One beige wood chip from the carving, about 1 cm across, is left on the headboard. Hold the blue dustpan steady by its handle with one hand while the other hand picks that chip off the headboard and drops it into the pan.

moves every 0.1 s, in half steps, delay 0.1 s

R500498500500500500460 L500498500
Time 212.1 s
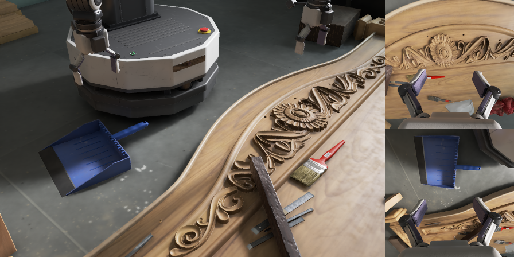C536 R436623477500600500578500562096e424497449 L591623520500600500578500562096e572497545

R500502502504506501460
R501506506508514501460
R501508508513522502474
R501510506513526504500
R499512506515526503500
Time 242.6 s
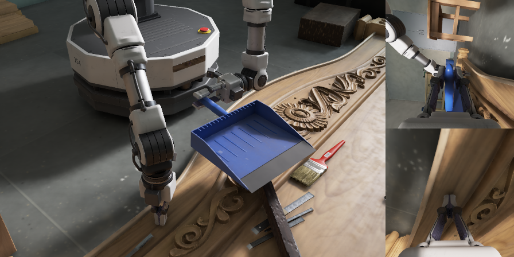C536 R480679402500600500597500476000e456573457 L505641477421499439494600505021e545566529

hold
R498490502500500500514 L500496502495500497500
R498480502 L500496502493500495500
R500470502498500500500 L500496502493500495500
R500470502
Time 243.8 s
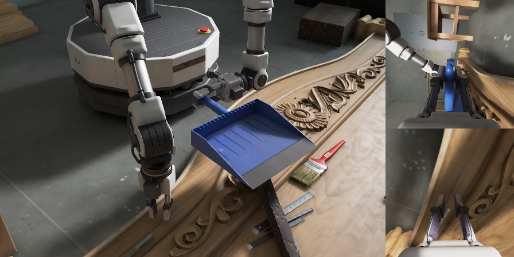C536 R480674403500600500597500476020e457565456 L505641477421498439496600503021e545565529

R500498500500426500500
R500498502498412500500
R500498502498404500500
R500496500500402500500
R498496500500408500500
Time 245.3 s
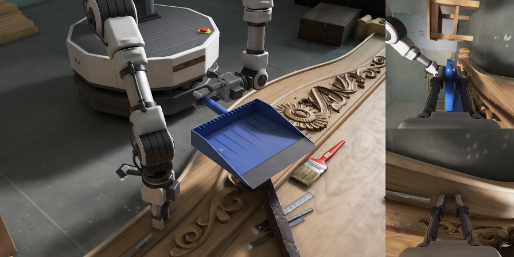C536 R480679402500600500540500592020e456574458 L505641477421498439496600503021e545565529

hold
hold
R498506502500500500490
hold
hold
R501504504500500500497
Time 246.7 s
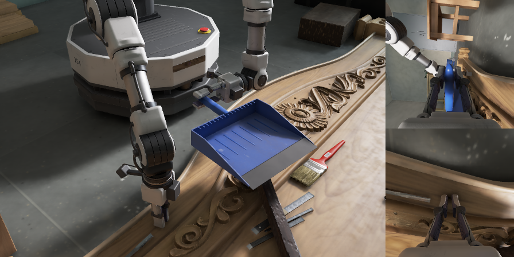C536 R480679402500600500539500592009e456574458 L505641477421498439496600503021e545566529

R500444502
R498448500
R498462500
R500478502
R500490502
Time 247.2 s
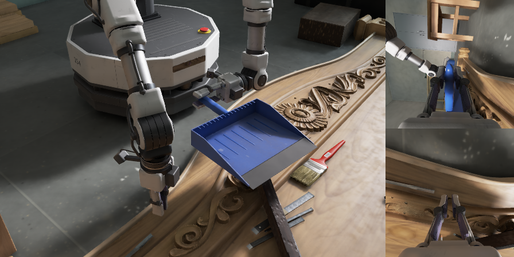C536 R480668402500600500539500592009e457560455 L505641477421498439496600503021e545565529

hold
hold
R503476506500502500500
R508450509498506500500
R513422514498510500500
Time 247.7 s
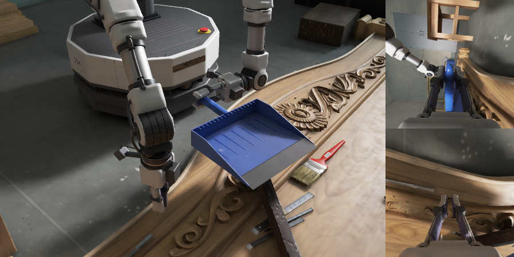C536 R481664403500600500540500591009e457557454 L505641477421498439496600503021e545565529

R518402519500514500500
R525394524500518500500
R532396531500520500500
R544408543500522500500
R556422555500522500500
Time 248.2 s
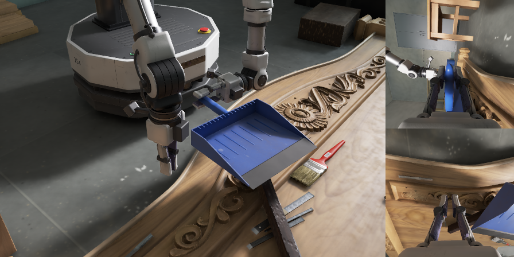C536 R487640409501600498554501584009e459531456 L505641477421498439496600503021e545566529

R569444567500524500500
R574464574500524500500
R579484578500522498500
R581498577500520498500
R581514577502520498500
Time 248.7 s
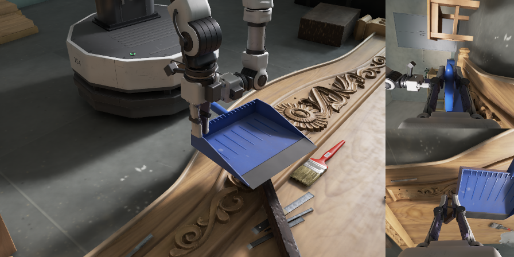C536 R506629427500600496570502571009e471516469 L505641477421498439496600503021e545565529

R578526576502518498500
R571546571500514500500
R559562561500510500500
R544564543
R525550526502500498521
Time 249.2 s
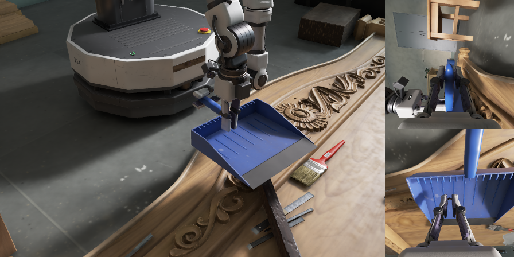C536 R524640444499600496579503562009e488523482 L505641477421498439496600503021e545565529

R512528512
R505508503500500498500
hold
hold
hold
R498480502500500498514
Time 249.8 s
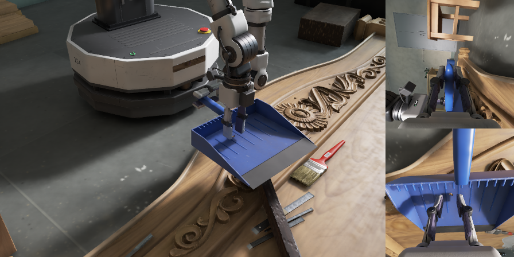C536 R527646446500600496579502562030e491530482 L505641477421498439496600503021e545565529

R497460505
R496436511498498498500
R490426524498498498500
R480440548498498498500
R470470570498498498500
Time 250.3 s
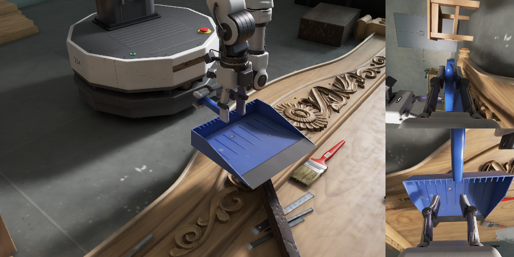C536 R525632450502600495578502562044e490518487 L505641477421498439496600503021e545566529

R470510570498498498500
R476542559
R487564533
R499566508
R505550495
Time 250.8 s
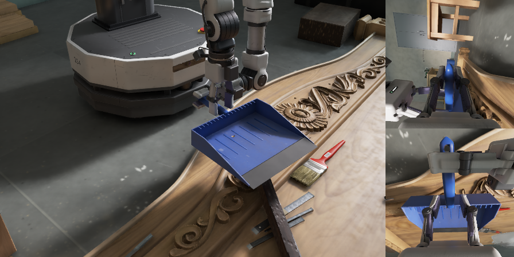C536 R520640464503600493577502563044e494514496 L505641477421498439496600503021e545565529

R505532495
R502514498
hold
hold
R500498500498500500460
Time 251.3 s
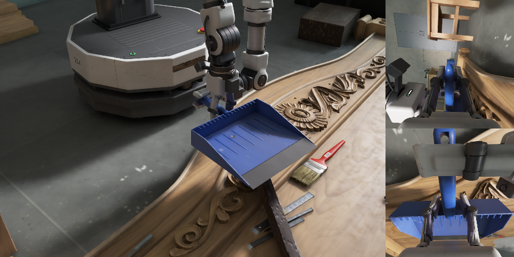C536 R520647463503600494577502563044e495522492 L505641477421498439496600503021e545565529

R500498500498500500460
R500498500500500500460
hold
hold
hold
L498498500498500498540
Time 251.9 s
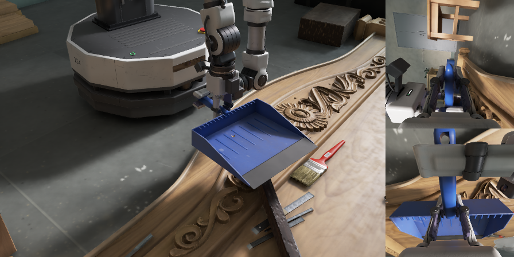C536 R520647463503600493577502563020e495522493 L505641477421498439496600503021e545565529

L500498500498500498540
L500498500498500498540
L500498500498500498540
L498498502500500498540
hold
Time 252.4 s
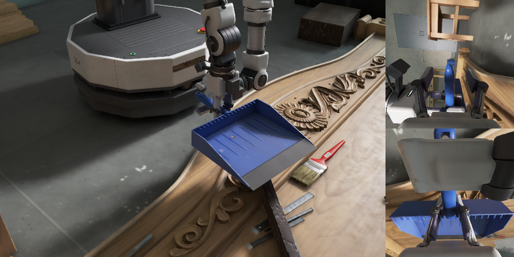C536 R520647463502600494577502563020e495522492 L505641477421498439497600502075e545565529

L500498500
hold
hold
hold
R486496502498500498500 L512498512
R468494502497500496500 L528498523
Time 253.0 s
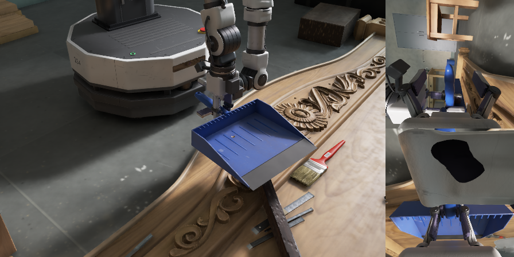C536 R520647463503600494577502563020e495522492 L505641477421499439497600502096e545565529

R449494501495502497500 L547498538
R435494501496508501500 L561500548498500500500
R425494503496520503500 L568500553
R424496505496530503500 L566500551
R426496507496534503500 L554498543
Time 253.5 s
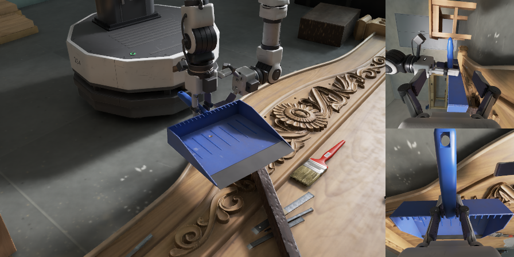C536 R504646463502600491584503555020e491517489 L520641489421499438497600502096e556564534

R432496508496534501500 L538498530
R437496511496534501500 L519498515
R442496514498534498500
R446498518499534496500
R449498521499536496500
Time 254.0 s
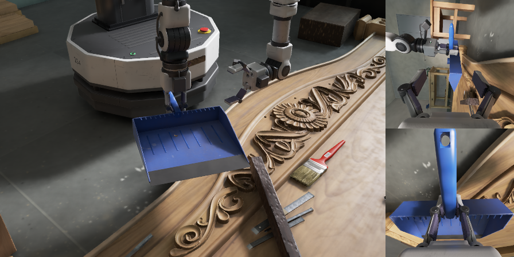C536 R487646464499599489597504526020e485514482 L527641494421498438497600502096e564564538

R451498523499536496500
R455498520498534498500
R455500520500534498500
R457502520500534498500
R457504522500536498500
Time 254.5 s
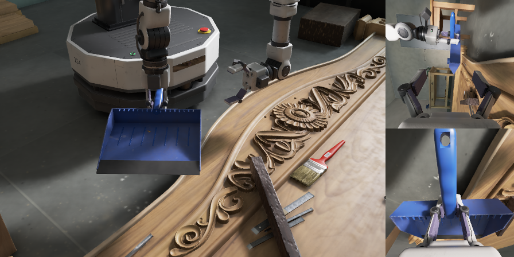C536 R474647469499600490600501493020e479514476 L527641494421498439497600502096e564564538

R459504523498536500500 L500498502
R460504525498534500500
R460504527498534500500
R461506531500534500500
R461508533500534502500
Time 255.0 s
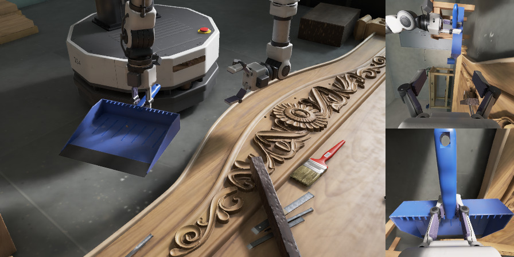C536 R463649476496600491592500460020e475517471 L527641494421498438497600502096e564564538

R461512533500534502500
R463518533500534500500
R463524533500534500500
R463532531498534500500
R464540529498534500500
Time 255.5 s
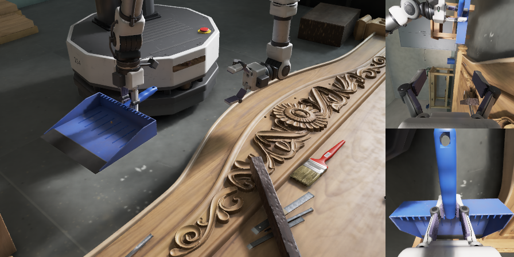C536 R453654485494600494574500433020e472525466 L527641494421498438497600502096e564564538

R466552528500534500500
R468566524500528500500
R471578521500520500500
R476582514500510500500
R482582511500504500500
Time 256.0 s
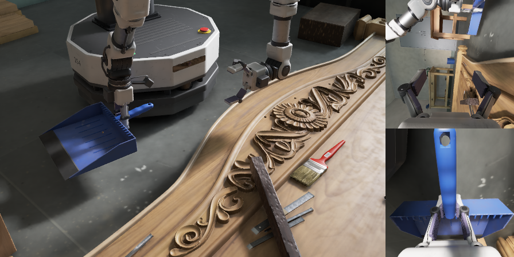C536 R445672491494600497555501416020e469547460 L527641494421499438497600502096e564564538

R487570506
R490556504500500500500
R494536501
R496522501
R500510500498500500500
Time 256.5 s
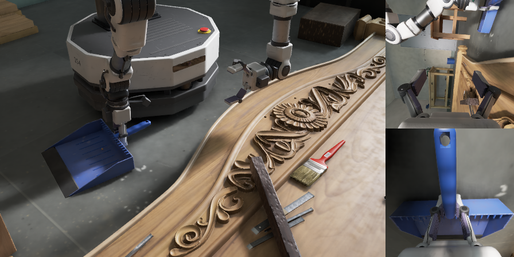C536 R442688492495600498554501416020e466565461 L527641494421499438497600502096e564564538

R500502502
L500500500
hold
R500502500500500498540
R500502500500500498540
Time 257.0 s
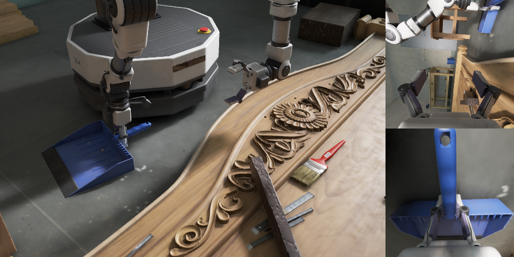C536 R442689492495600497554500416020e467567461 L527641494421498439497600502096e564565538

R500500500502500498540
R500498500500500500540
R500498500500500500537
hold
hold
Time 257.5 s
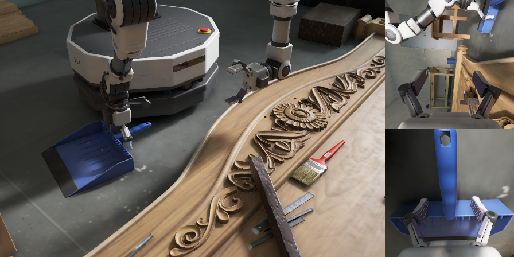C536 R442689492495600498554500416095e466567461 L527641494421498438497600502096e564564538

hold
R500496500
R502480502
R505458503
R509432503
R512412498
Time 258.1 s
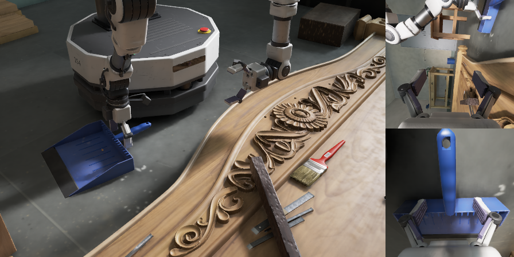C536 R443685493496600497554500416096e467563460 L527641494421498438497600502096e564564538

R518408487
R524410477
R522430476
R515450481
R508474490
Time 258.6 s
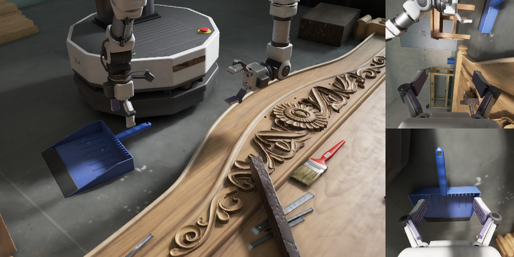C536 R447663489496600497554500416096e467539460 L527641494421498439497600502096e564565538

hold
hold
hold
hold
hold
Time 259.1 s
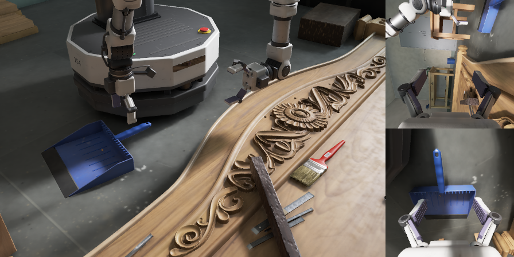C536 R448660488496600498554500416096e467535460 L527641494421498438497600502096e564564538

R500498500
hold
hold
hold
hold
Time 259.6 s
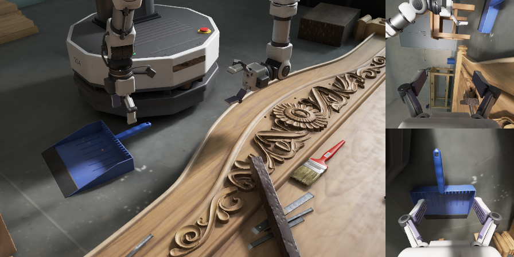C536 R448660488496600498554500416096e467534460 L527641494421498438497600502096e564564538

done
